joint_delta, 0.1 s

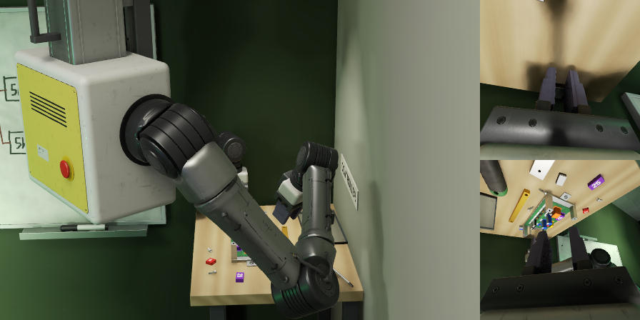R joints 28 21 -35 113 62 -100 -44, 429 -64 160, -9 50 -86, -99 -17 0, 27. L joints 25 19 -13 83 23 -103 68, 539 299 29, 1 0 -100, -84 54 -1, 15. Torso joints 456. Base. Camera -624 -1296 884, 56 75 -34, 80 -61 -2

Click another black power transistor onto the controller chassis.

R499501500501500500500500 L466509489597494499492495 B500500500
